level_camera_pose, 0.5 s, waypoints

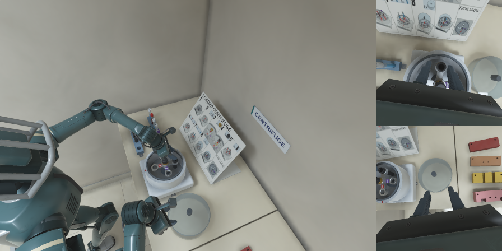R -40 800 275, 43 87 26, 52 0 -86, 43. L -45 878 597, 48 87 14, 29 0 -96, 39. Base. Camera 1050, 2 75 67, 100 -3 0
R490700319543587526552500414043 L489720399548587514529500404039 B500500500

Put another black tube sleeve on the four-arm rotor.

L471710414547587511524499403039
